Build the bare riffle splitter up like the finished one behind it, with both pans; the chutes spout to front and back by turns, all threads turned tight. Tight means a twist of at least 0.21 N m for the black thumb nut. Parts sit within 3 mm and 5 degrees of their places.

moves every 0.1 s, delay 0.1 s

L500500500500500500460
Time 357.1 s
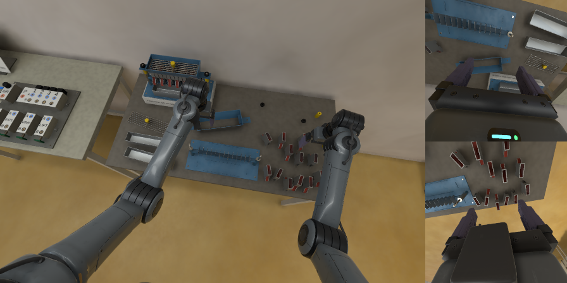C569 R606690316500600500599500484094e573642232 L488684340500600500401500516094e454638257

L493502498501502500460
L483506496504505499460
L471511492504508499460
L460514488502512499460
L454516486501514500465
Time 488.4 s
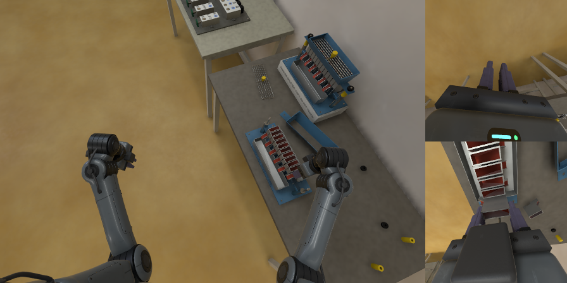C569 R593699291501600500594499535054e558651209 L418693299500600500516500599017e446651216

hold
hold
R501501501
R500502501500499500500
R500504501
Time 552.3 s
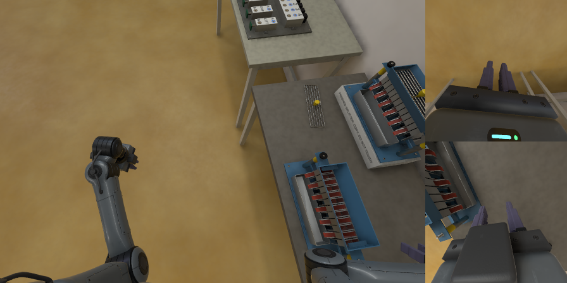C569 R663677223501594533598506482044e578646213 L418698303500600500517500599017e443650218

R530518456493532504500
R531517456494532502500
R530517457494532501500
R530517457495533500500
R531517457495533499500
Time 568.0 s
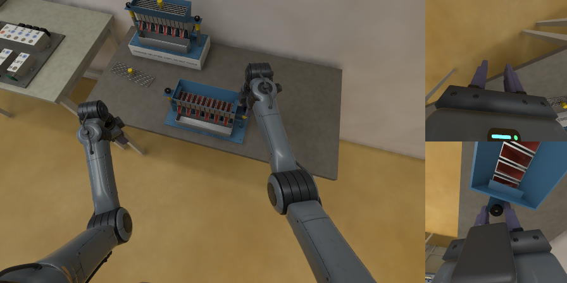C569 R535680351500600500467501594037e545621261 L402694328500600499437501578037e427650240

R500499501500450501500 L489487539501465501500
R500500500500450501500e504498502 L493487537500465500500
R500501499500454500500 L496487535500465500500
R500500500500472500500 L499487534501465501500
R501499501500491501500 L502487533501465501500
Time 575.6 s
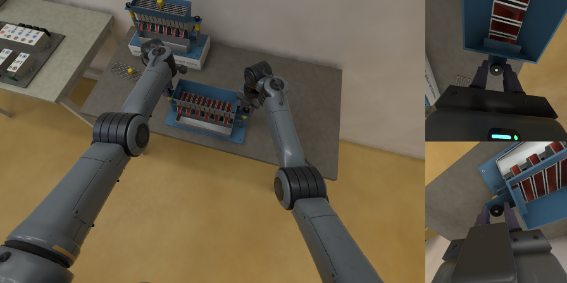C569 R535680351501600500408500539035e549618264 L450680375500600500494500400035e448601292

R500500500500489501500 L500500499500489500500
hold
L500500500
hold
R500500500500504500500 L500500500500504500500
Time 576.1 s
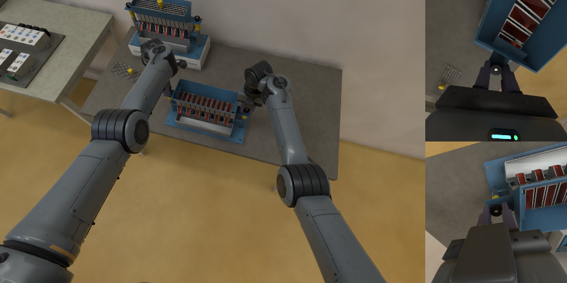C569 R535680351500600500404500529027e550617265 L450680375500600500504500400027e449600292

R500501500500525500500 L500500500500525500500
R500501500500547500500 L500500500500547500500
R500501500500556500500 L500500500500556500500
R500501500500558500500 L500500500500557500500
R500501500500559500500 L500500500500558500500
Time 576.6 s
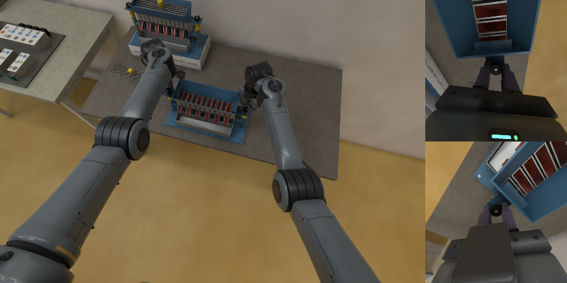C569 R535680351500600500446500584027e548620262 L450680375500600500438500421027e448606290

R500501500499559500500 L500500500500558500500
R500501500500558500500 L500500500500558500500
R500501500500558500500 L500500500500558500500
R500501500500558500500e489492504 L500500500500558500500
R500501500500558500500 L500500500500558500500
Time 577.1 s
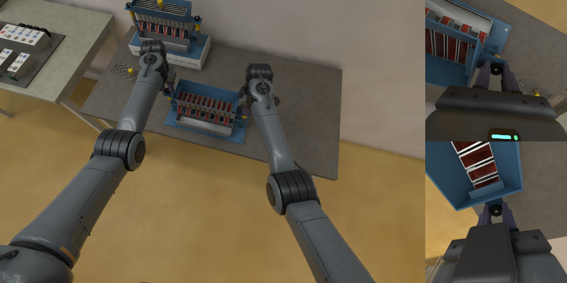C569 R535680351500600500560500580027e543620262 L450680375500600500405500531027e442615286

R500501500500559501500 L500500500500557500500
R500501500500559500500 L500500500500557500500
R500501500500558500500 L500500500500558500500
R500501500500558500500 L500500500500558500500
R500501500500558500500 L500500500500558500500
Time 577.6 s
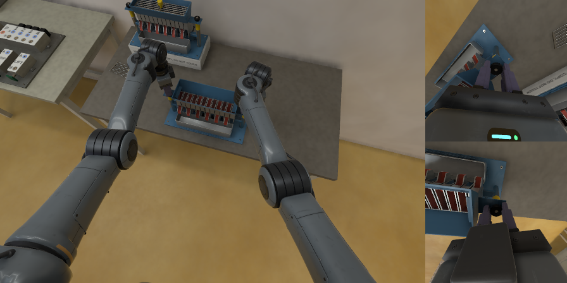C569 R535680351500600500600500492027e538613265 L450680375500600500475500597027e438615287

R500501500500558500500 L500500500500558500500
R500501500500559500500 L500500500500558500500
R501501500500558500500 L500500500500557500500
R501501500500558500500 L500500500500557500500
R501501500500554500510 L500500500500554500510
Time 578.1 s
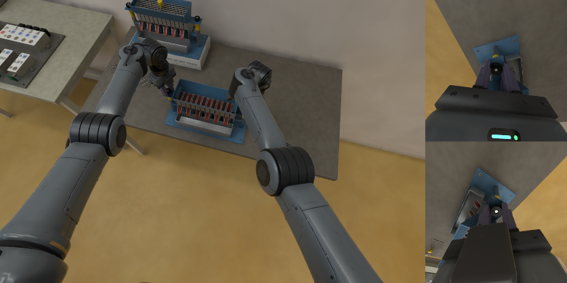C569 R535680351500600500537500407027e535603270 L450680375500600500575500566027e434605292

R501501500500533500508 L500500500500533500508
R501501500500511500500 L500500500500511500500
hold
hold
hold
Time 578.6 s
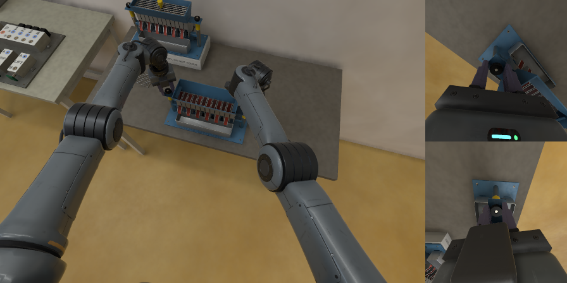C569 R535680351500600500497500400027e536599272 L450680375500600500595500530035e434599294

hold
hold
R500500500
hold
R499499500501496500500 L500500500500496500500
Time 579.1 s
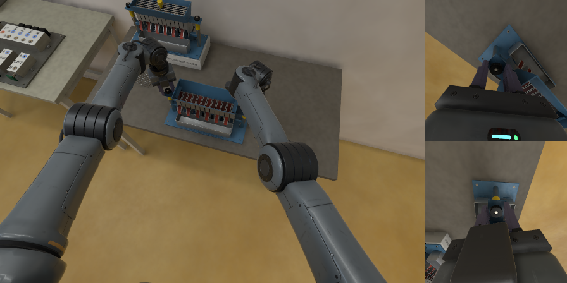C569 R535680351500600500497500400035e536599272 L450680375500600500595500530035e434599294

R500499500501475500500 L500500500500476500500
R500500500500453500500 L500501500500454500500e500515494
R500501500499444499500 L500501500500444500500
R500500500500443499500 L500500499500442500500
R500500500500443500500 L500500500500442500500
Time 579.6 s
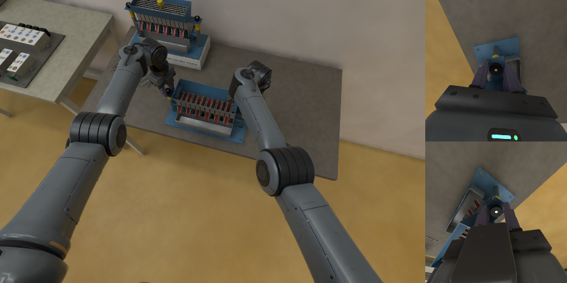C569 R535680351500600500562500422035e535603270 L450680375500600500553500585035e434605292

R500501500500442500500 L500501500500442500500
R501501500500442500500 L501500500500442500500
R500500500500442500500 L500500500500442500500
R500500500500443500500 L500500500500443500500
R500500499500447500500 L500500500500447500500
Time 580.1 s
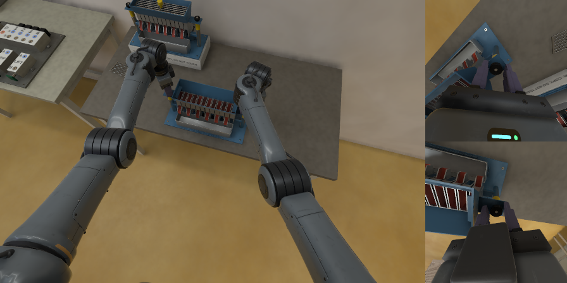C569 R535680351500600500598500521035e538613266 L450680375500600500447500585035e437614287

R500500499500467500500 L500501500500467500500
R500500500500489500500
L500499500500499501500
R500500501 L500499500
hold
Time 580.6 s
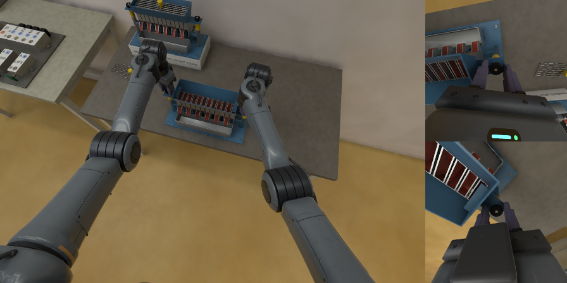C569 R535680351501600500581499558035e541617263 L451680375500600500418500557035e440616286

R500500500500496501500 L499500500500497500500
R500500500500475501500 L499500501500476500500
R500500500500454500500 L501500500500454500500
R501500500500445499500 L502500500500444500500
R500500500500443500500 L500500500500442500500
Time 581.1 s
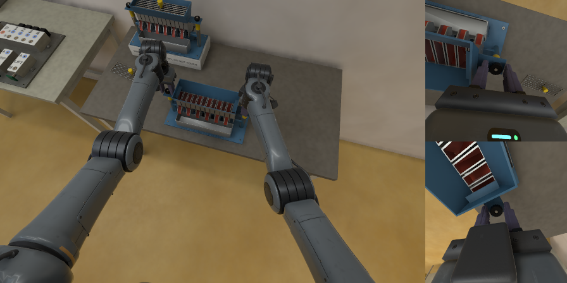C569 R535680351500600500545500589035e543619262 L451680375500600500401500513035e441616286

R500501500500442500500 L500500500500443500500
R500500500500442500500 L500501500500443500500
R500500500500443500500 L500500500500443500500e511478510
R500499501500443501500 L500499500500443501500
R500500500500443501500 L500499500499442501500
